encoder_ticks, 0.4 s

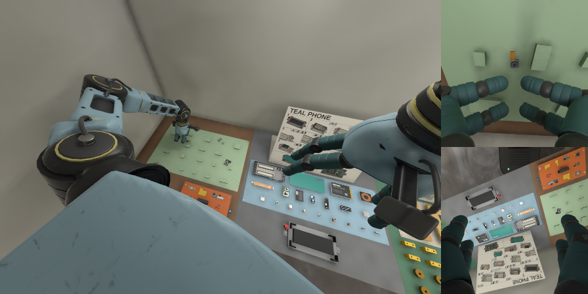R joints 120 31 -79 121 127 -98 5, 280 -54 488, 0 0 -100, 0 100 0, 112, tips 19 -66 131, 19 66 131, -19 66 131, -19 -66 131. L joints 66 69 -111 75 -98 52 -141, 387 520 34, -8 15 -99, -90 -44 0, 12, tips 19 14 109, 19 -14 109, -19 -14 109, -19 14 109. Torso joints 884. Base. Camera 109 44 718, 43 32 -84, 60 -80 0
3418,2406,1151,3430,3488,933,2107,112,19,-66,131,19,66,131,-19,66,131,-19,-66,131,2803,2832,786,2900,937,2640,448,12,19,14,109,19,-14,109,-19,-14,109,-19,14,109,884,0,0,2048

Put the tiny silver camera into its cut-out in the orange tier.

3418,2406,1151,3430,3488,933,2108,112,19,-66,131,19,66,131,-19,66,131,-19,-66,131,2746,2773,786,2813,968,2588,426,7,19,9,109,19,-9,109,-19,-9,109,-19,9,109,885,0,0,2048
